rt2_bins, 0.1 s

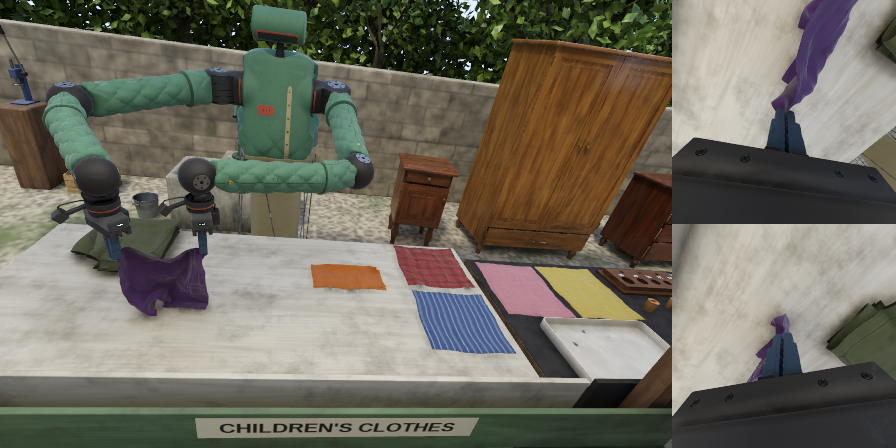R 897 -357 1015, 0 0 -100, -61 -79 0, 2. L 856 -153 1018, 0 0 -100, -96 -29 0, 2. Base. Camera 1654 65 1565, -86 14 -48, 9 99 12

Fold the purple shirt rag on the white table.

0 127 133 133 128 128 117 245 129 135 134 128 128 124 255 128 128 128
